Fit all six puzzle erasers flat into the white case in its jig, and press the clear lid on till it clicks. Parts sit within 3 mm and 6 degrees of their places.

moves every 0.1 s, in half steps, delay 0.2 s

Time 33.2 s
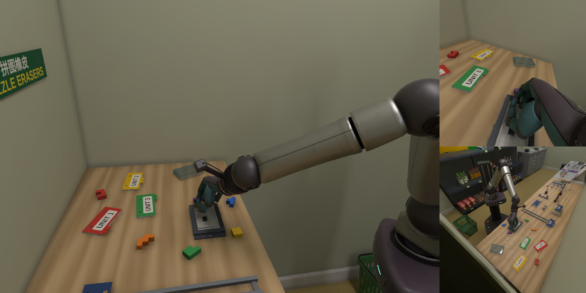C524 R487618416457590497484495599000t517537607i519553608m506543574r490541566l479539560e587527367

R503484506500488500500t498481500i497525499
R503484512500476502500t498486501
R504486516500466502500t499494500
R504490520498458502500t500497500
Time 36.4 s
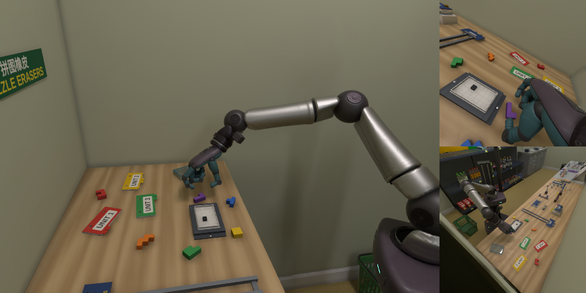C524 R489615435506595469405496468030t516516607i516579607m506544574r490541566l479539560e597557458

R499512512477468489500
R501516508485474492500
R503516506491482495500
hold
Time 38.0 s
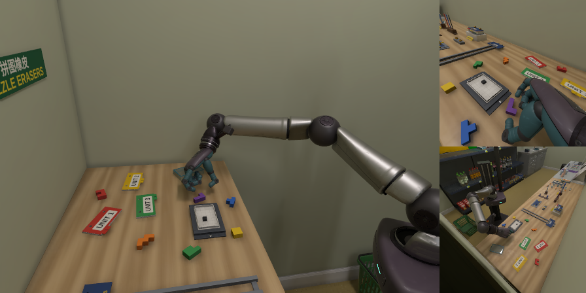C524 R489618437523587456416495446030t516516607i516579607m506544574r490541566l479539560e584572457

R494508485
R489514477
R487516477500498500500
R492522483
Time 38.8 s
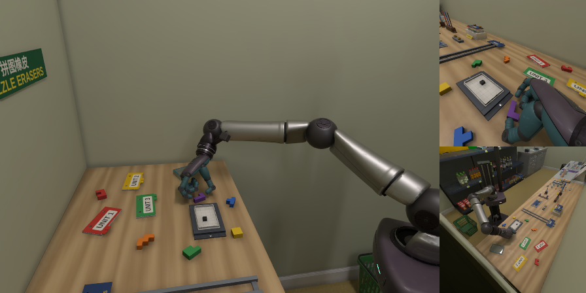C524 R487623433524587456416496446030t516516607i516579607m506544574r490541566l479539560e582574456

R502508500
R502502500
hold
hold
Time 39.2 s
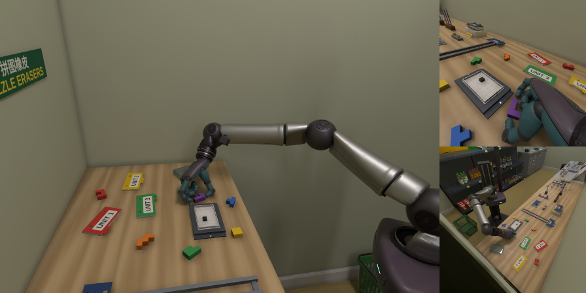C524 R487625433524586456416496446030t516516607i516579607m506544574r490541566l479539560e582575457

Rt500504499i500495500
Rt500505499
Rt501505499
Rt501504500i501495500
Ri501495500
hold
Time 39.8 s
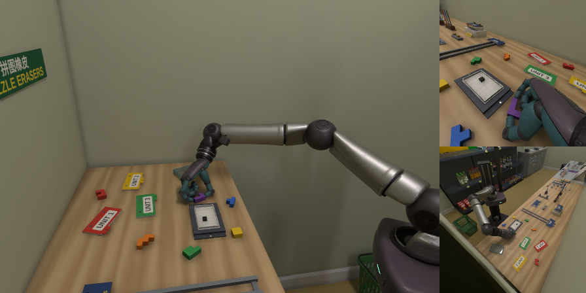C524 R487625433524587456416496446023t516520606i516574607m506544574r490541566l479539560e582575457

Rt500499500i500499500
Rt500503499i500497498m500500497r500500498l500501498
Rt500506498i501494497r500500497l501500497
Rt500507498m500500497
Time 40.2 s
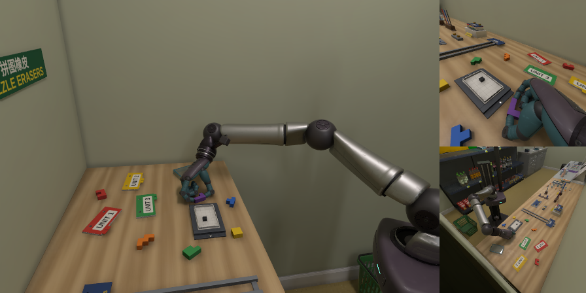C524 R487625433524587456416496446022t517520606i517571608m506544574r490541566l479539559e582575457

R502496500t501508498i501492498m500500497r500500497l501500497
R502488500502500502500m500500497r500500497
R502480500504498504500m500500497l500500498
R500476502513494509500m500500497r500500497l500500498
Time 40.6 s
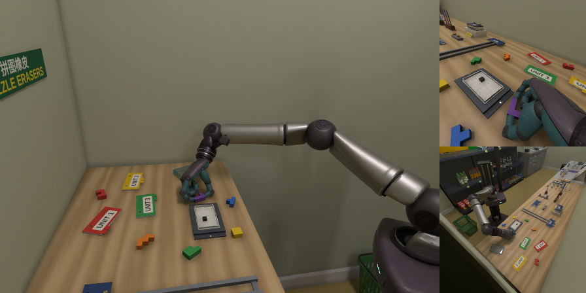C524 R487625433524587456416496446020t517522606i517571607m506544570r490540562l479539556e582575457

R500480504520490514500
R499482508529488521500m500500497r500501497l500501498
R499486510533486524500
R497488512536484530500m500500497r500501498l500501498
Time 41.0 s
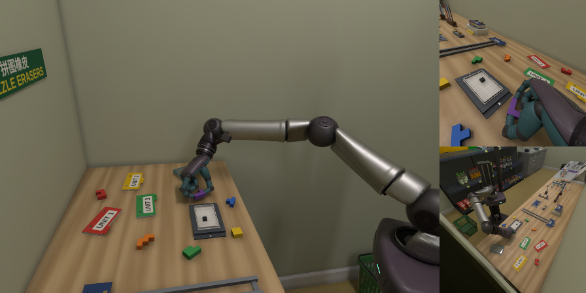C524 R486622434520592465419495442020t517522607i517571607m506544566r490540559l479540554e583570456

R497490512536482532500e527470505
R497492512536482532500m500501498r500501498l500501499e533472506
R499492510536482532500e533474508
R499492510536484534500
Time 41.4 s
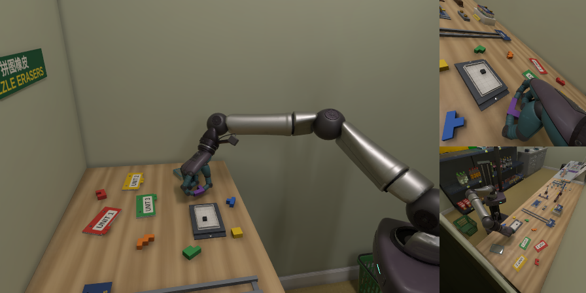C524 R485621437506599485426495433020t517522607i517571607m506544564r490541557l478541552e588565457

R499496510534484534500
R499496512532484536500
R501498512532482536500
R501498512531482539500
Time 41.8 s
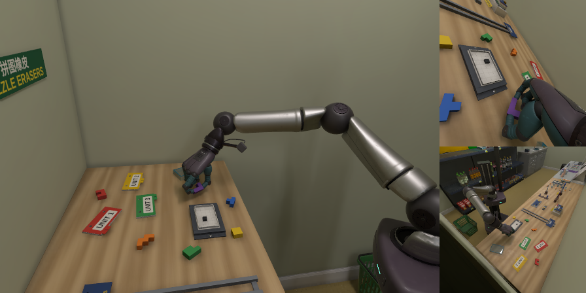C524 R484620440488599505433495426021t517522607i517571607m506545563r490542556l478541551e594560458

R502500514531482539500
R499502512529482539500
R499502512529484539500
R502504514527484539500
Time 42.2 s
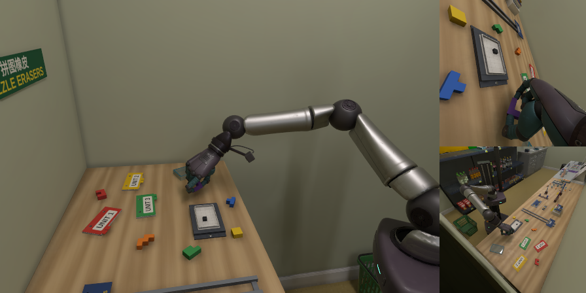C524 R483620443466592519442495419021t517522607i517571607m506545563r490542556l478541551e601559461

R502506514527484541500
R502508514525484541500
R502510514523484540500
R501510512518486534500
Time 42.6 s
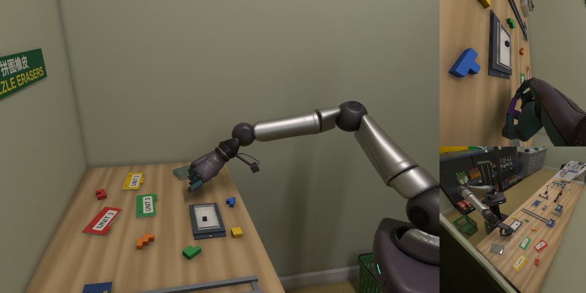C524 R482621445444578528451496413021t517522607i517571607m506545563r490542556l478541551e608563466

R501510510515488526500
hold
R500504502
hold
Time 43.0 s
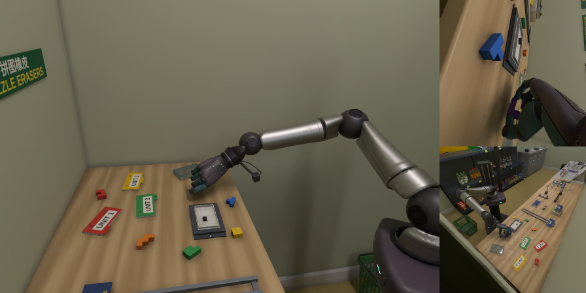C524 R481622447430565530458496409021t517522607i517571607m506545563r490542556l478541551e613571470

R502500500500500502500
hold
hold
hold
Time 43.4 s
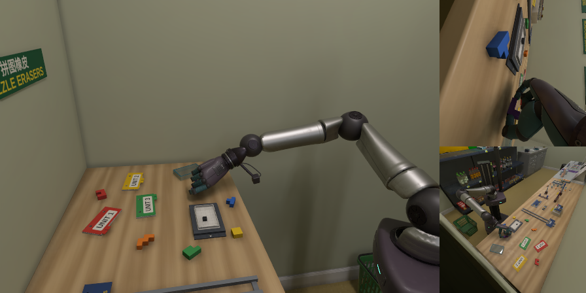C524 R481622447429564530458496409021t517522607i517571607m506545563r490542556l478541551e613571471

R502502498502500498500
R502508498506500497500
R502510498
R502508498506500497500
R502504500
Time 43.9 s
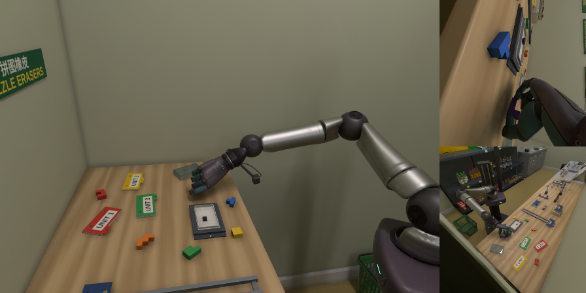C524 R481623447430564531458498409021t517522607i517571607m506545563r490542556l478541551e612570470

hold
hold
Rt499508497i501492498r500501499l500501499
hold
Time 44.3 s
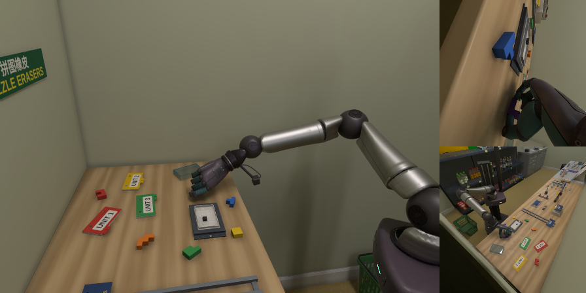C524 R481624447431565532458500409021t517522607i517571607m506545563r490542556l478541551e612569470

hold
Rt500504499i500496499
Rt501500500i500499500r500499501l500499501
Rt501497500i500502500
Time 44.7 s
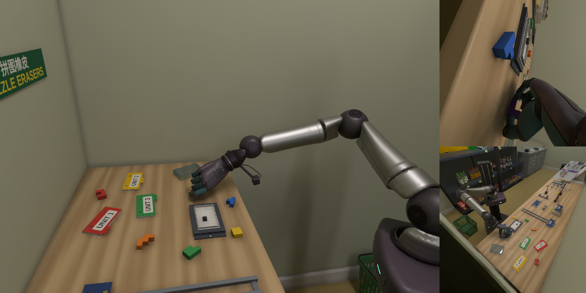C524 R481624447431565532458500409021t516522606i517571608m506545563r490543556l478542550e612569470

Rt499495500i500504499
Rt498493501i499507499m500499503r500499502l500500501
Rt499495501m500500506r500499504l500500503
Rt500498500m500500506l501499503
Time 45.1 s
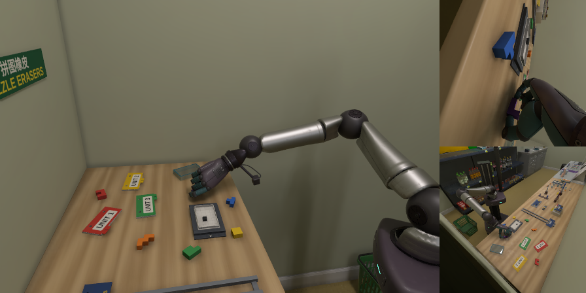C524 R481624447431565532458500409027t516517607i516575607m506544563r490542557l478541551e612569470

Rm500500506r500499506l501498506
Rm500500505
Rm500499505r500500504l500500503
R502486498r500500502l500500502
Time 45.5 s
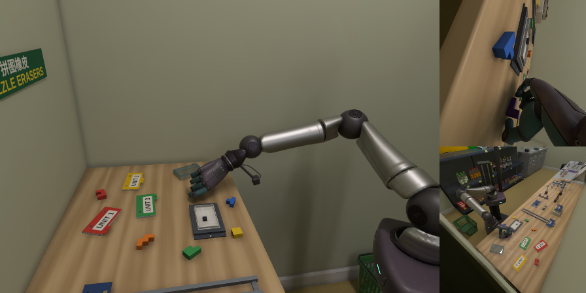C524 R481624447431565532458500409031t516515607i516579607m506544571r490540563l478539557e612569470

R502468498r500500502
R502454498500502498500
R502454500499508494500
R502462498495514489500
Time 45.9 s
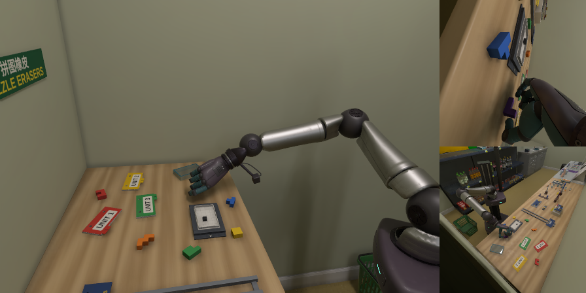C524 R481621447431565532458500409030t516515607i516579607m506543574r490540566l478539559e612567469

R502470496492522481500
R504476496487530475500
R504480498485534472500
R504482498480536470500
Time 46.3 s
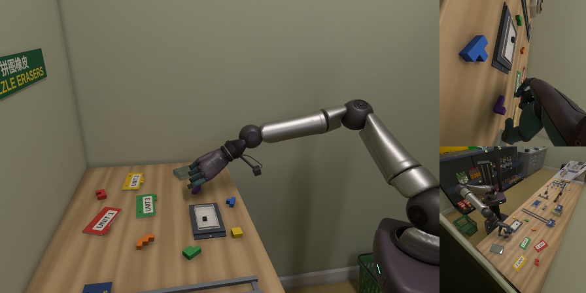C524 R482616447441572536449501414030t516515607i516579607m506543574r490540566l478539559e610556463

R502486500478536468500
R502486500478536470500e464460454
R502488500479538472500
R504488500479540476500
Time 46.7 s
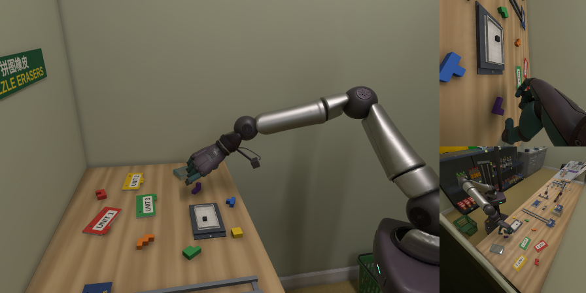C524 R483614447461585537433502426030t516515607i516579607m506543574r490540566l478539559e605546454

R506490499479542478500
R506492499482544482500
R506492499484548486500
R508494499489550489500
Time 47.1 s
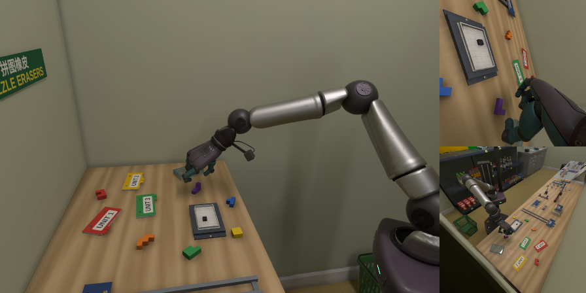C524 R484613447481592533418504443030t516515607i516579607m506543574r490540566l478539559e600541447

R508492499493550493500
R510496499495550495500
R510496497500552496500
R510496499498552496500
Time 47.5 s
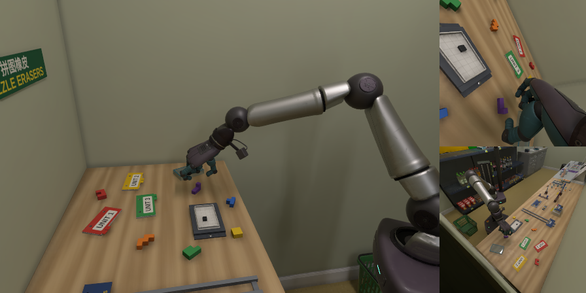C524 R486612447495595531406506467030t516515607i516579607m506543574r490540566l478539559e597534437

R508496499494550497500
R508496503485548496500
R508496503481548496500
R508498503477548497500
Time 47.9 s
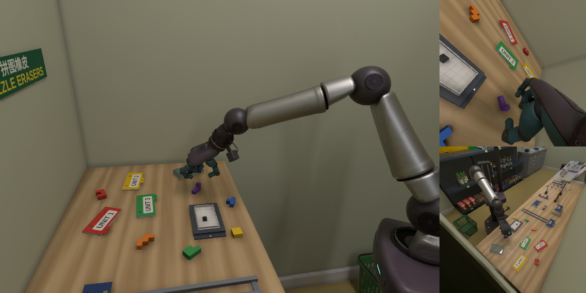C524 R487612447506596528400508495030t516515607i516579607m506543574r490540566l478539559e594529427

R510498503478548499500
R510500503478546501500e493500491
R510500503480548502500e495498491
R510502503482546502500e495498489
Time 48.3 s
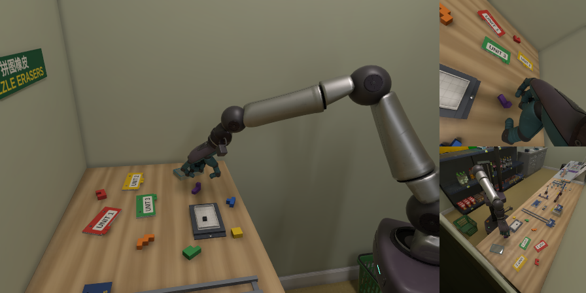C524 R489612447513598513403510520030t516515607i516579607m506543574r490540566l478539559e592529424

R510502503482546504500
R512504503484542504500
R510508503486536504500
R508508501490524503500
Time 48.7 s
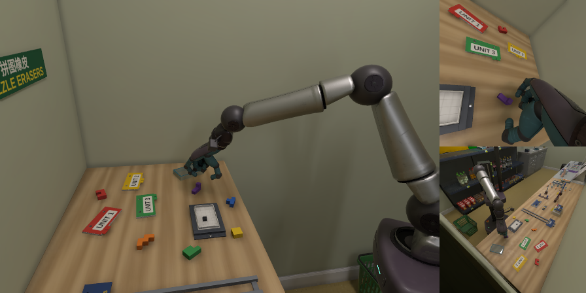C524 R490613447512599499411511543030t516515607i516579607m506543574r490540566l478539559e592528422

R504506502494514503500
hold
R502498500
hold
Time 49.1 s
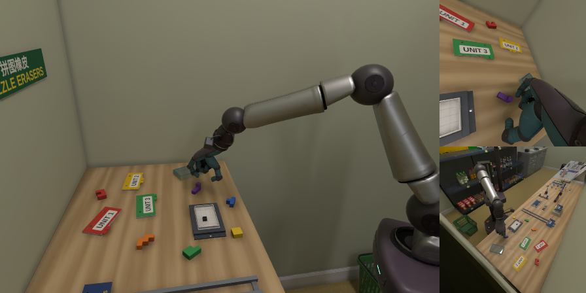C524 R491614447510599494416512553030t516515607i516579607m506543574r490540566l478539559e592528421

hold
R502504500t501505499i501495500
R502510500
R502518500
R504520500t499500500i500499500
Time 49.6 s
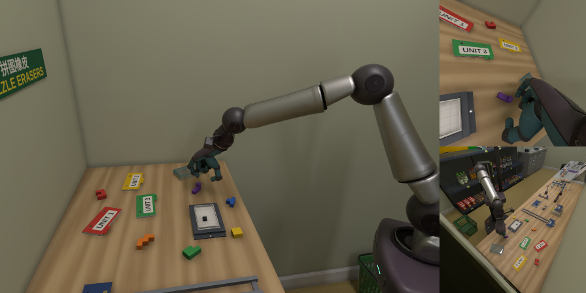C524 R491614446510599494416512553025t516519606i516575607m506543574r490540566l478539559e591528421

R504520500t500502500i500498500m500500499r500500499
R502516500t500499500i500499500m500501500r499500500
R502512502t500503499i500496499m500500499r500500499l501500499
R502510500t500499500i500499500m500500501r500500501l501500500
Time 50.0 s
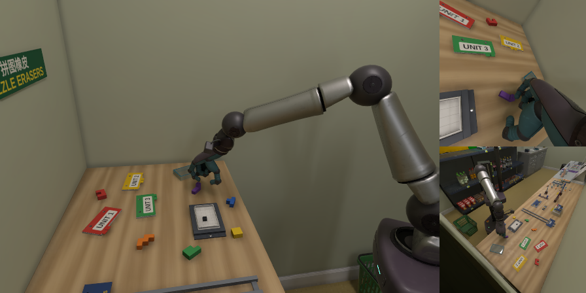C524 R491618446510599494416512553023t516520606i517573607m506543574r490540565l478539559e590528421

R506504499t500503500i500497500m500500499r500500499l501500499
R508502497t500499501i500500501m500500501r500500501l500500501
R511498495t500503500i500497500m500500498r500500499l500500499
R513498494t501500500i500501500m500500501r500500501l500500501
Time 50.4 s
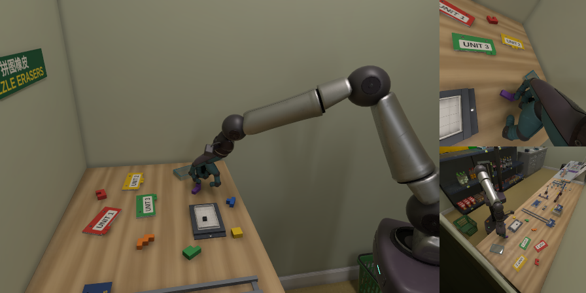C524 R491619446510599494416512553020t516522606i517571607m506544574r490540565l479539559e590528421

R517500492i500502501
R517500492t500499500
R519502492
R519502492i500502500
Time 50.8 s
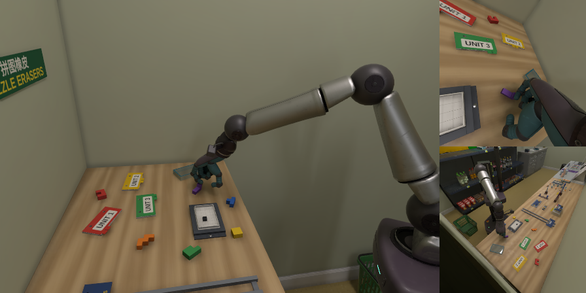C524 R493619445510599494416512553020t517522606i517572607m506544574r490540566l479539559e592527420

R517498492
R514490496i499501500
R513478507
R512470519
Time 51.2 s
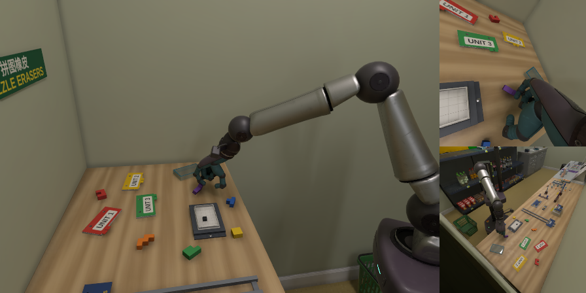C524 R496619444510599494416512553022t516522606i517573607m506544575r490540566l479539560e594526419

R510474519i500499500
hold
hold
Ri500499500
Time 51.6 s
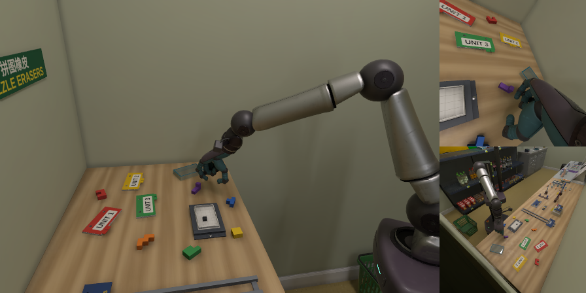C524 R497615446510599494416512553021t516522606i517573608m506544575r490540566l479539560e596525420

R502498500
hold
R494498501
R480500500
R470504500
R464510498
R472514499
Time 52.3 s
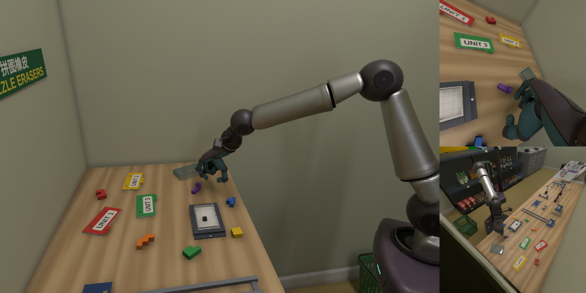C524 R495615447510599494416512553021t516522606i517572608m506544575r490540566l479539560e594526420

R482518500
R494518499
R500514500
R504510500
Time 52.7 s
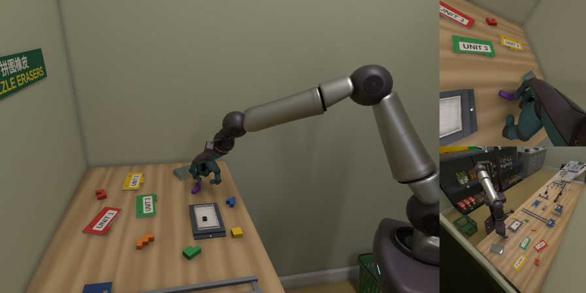C524 R491618446511599493416512553021t516522606i517572608m506544575r490540566l479539560e590528421

R506504499
R510502497
R513502494
R515502492
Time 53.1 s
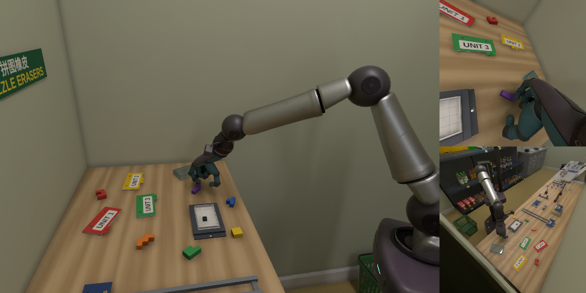C524 R491619446510599494416512553021t516522606i517572607m506544575r490540566l479539560e590528421

R519502492
R521502491
R523504491i500501501
R521502491
